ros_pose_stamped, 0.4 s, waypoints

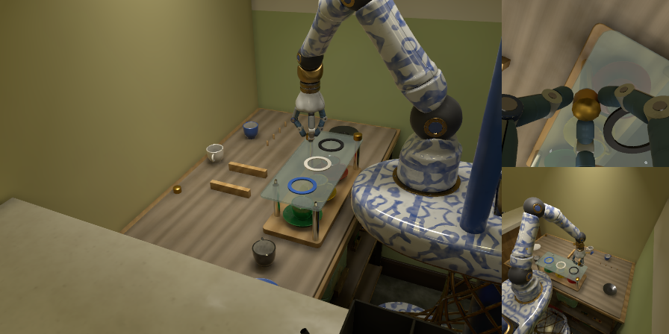R 429 -158 165, 0 0 -100, -100 6 0, 27, tips 0 -21 145, 18 12 146, -19 11 145. Base. Camera -21 1014 839, 42 -74 -53, -89 -46 -7
pose: {position: {x: 0.4287, y: -0.1576, z: 0.1654}, orientation: {x: -0.687, y: 0.727, z: -0.001, w: 0.001}}
gripper: {position: 0.0275}
thumb: {thumb_x: 0.0000, thumb_y: -0.0214, thumb_z: 0.1452}
index: {index_x: 0.0184, index_y: 0.0116, index_z: 0.1457}
middle: {middle_x: -0.0192, middle_y: 0.0110, middle_z: 0.1449}
base: {forward: 0.0000, left: 0.0000, turn_left: 0.000}

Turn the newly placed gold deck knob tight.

pose: {position: {x: 0.4273, y: -0.1583, z: 0.1646}, orientation: {x: -0.689, y: 0.725, z: -0.001, w: 0.001}}
gripper: {position: 0.0329}
thumb: {thumb_x: 0.0000, thumb_y: -0.0250, thumb_z: 0.1462}
index: {index_x: 0.0224, index_y: 0.0131, index_z: 0.1467}
middle: {middle_x: -0.0223, middle_y: 0.0126, middle_z: 0.1460}
base: {forward: 0.0001, left: 0.0000, turn_left: 0.000}
